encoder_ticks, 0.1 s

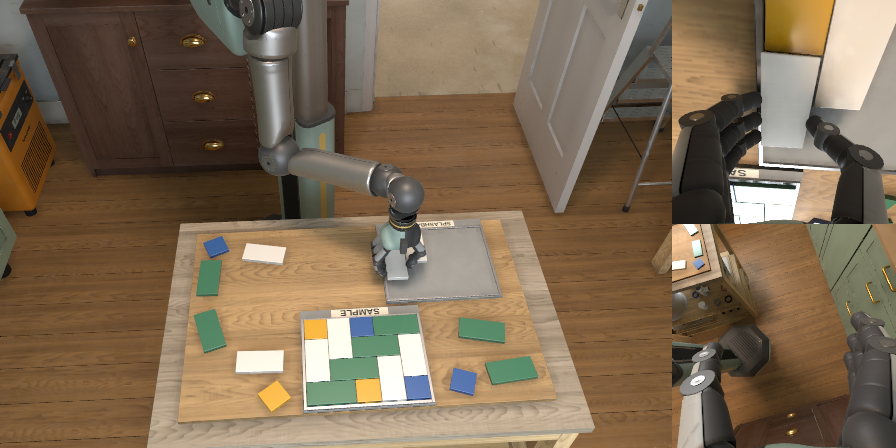R joints 78 120 -41 136 -70 47 172, 316 -375 1332, 40 46 -80, 74 -67 -1, 126, tips 0 -75 145, 23 74 147, 0 74 147, -23 74 147. L joints 9 6 118 104 -34 -109 -114, -18 615 886, 1 -1 -100, -88 48 -2, 45, tips 0 32 145, 23 -30 147, 0 -30 147, -23 -31 147. Torso joints 877. Base. Camera 597 1315 2063, -36 -56 -75, -84 54 0
2932,3419,1586,3594,1250,2582,4009,126,0,-75,145,23,74,147,0,74,147,-23,74,147,2154,2118,3387,3230,1657,809,756,45,0,32,145,23,-30,147,0,-30,147,-23,-31,147,877,0,0,2048

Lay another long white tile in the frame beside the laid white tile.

2932,3419,1585,3594,1250,2582,4009,126,0,-75,145,23,74,147,0,74,147,-23,74,147,2152,2118,3394,3229,1656,810,750,30,0,26,144,23,-27,146,0,-27,146,-23,-27,146,877,0,0,2048
